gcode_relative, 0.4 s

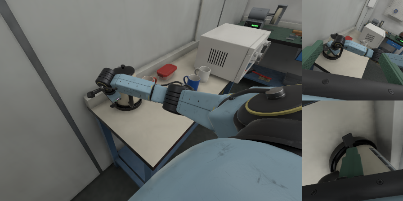R 614 -336 99, 39 -20 -90, 91 -3 40, 0. L 375 49 490, 34 -93 -11, -92 -36 17, 110. Camera 77 -61 606, 50 -55 -67, -74 -68 0

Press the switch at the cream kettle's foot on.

T1 G91 G1 X4.2 Y-1.9 Z-8.9 A0.0 B0.0 C0.0 S0.3
T2 G91 G1 X-0.1 Y-0.1 Z0.0
